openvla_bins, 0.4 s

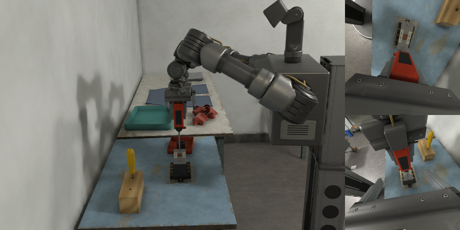R 38 -40 1571, 1 81 -58, -100 4 3, 110. L 26 5 1501, 4 95 31, -100 3 3, 42. Base. Camera 749, -5 -94 -33

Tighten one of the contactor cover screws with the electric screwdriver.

128 128 128 128 128 128 254 128 128 128 128 128 127 74 128 128 128
